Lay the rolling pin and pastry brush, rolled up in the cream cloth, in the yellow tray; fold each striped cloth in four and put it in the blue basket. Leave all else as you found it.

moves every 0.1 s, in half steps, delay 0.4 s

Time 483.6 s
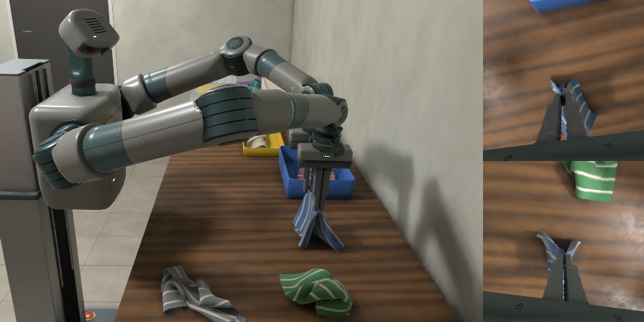C522 R553638515500600506400500501003e493558452 L551638542500600494600500499008e497556611

R494434537 L494434537
R495442533 L494442535
R495454526 L495454526
R497470518 L497470518
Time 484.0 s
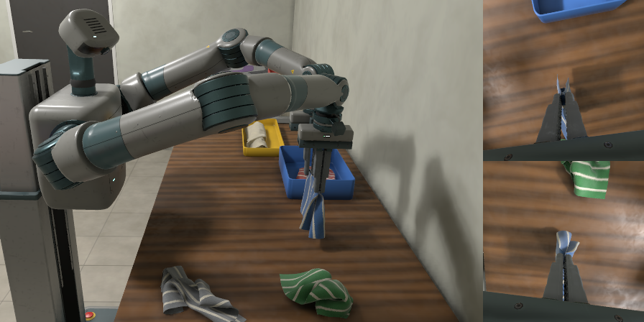C522 R553627519500600506400500501003e492553456 L551627546500600494600500499008e495551614

hold
hold
hold
hold
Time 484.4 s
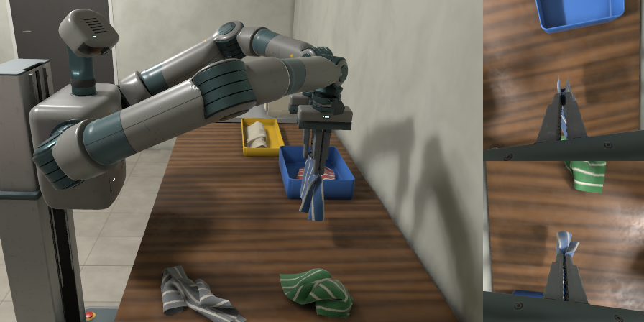C522 R553618524500600506400500501003e492549460 L550618551500600494600500499008e492547618

hold
R496498499
hold
hold
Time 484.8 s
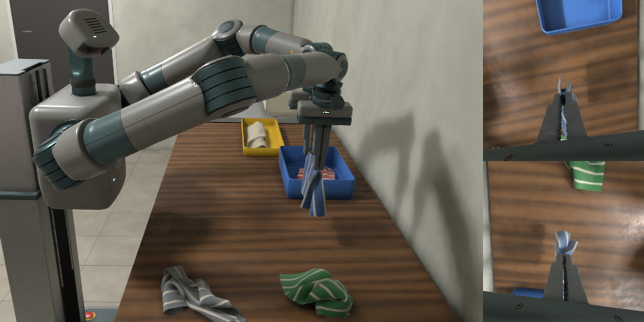C522 R553617525500600506400499501003e492549461 L551617551500600494600500499008e492547618

hold
hold
hold
hold
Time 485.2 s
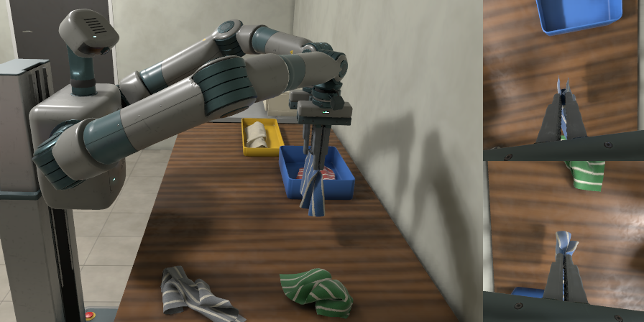C522 R552617524500600506400500501003e492549461 L550617551500600494600500499008e492547618

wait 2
Le509518502
Le517536510
Le525554516
Le530564516
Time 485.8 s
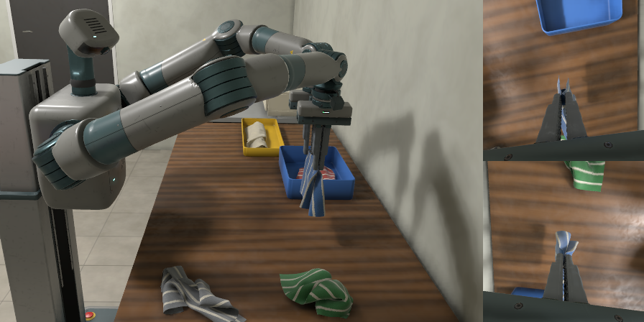C522 R552617524500600506400500501003e492549461 L550617551500600494600500499008e492547618

Le529570514
Le529570508
Le528572504
Le527570498
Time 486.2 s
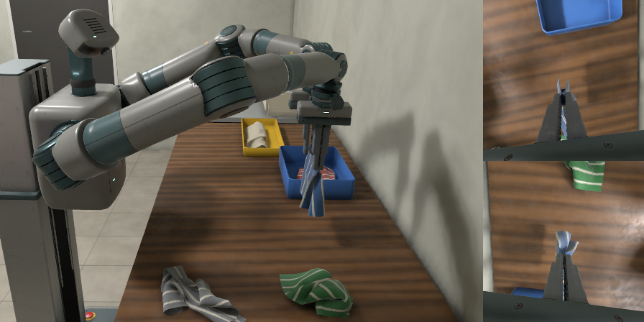C522 R552617524500600506400500501003e492549461 L550617551500600494600500499008e495553620

Le526572495
Le522572491
Le521572488
Le518566484
